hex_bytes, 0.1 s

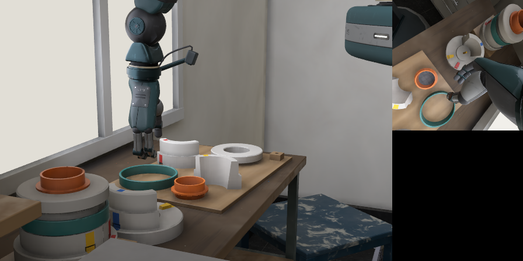R -85 270 1070, 11 79 60, -25 61 -75, 36, tips 15 21 124, 21 73 125, 4 72 125. Base. Camera 404, 0 22 97, 100 0 0

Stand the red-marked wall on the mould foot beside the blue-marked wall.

7D37048E180B82D8179F7800800800800800800800800800800800800
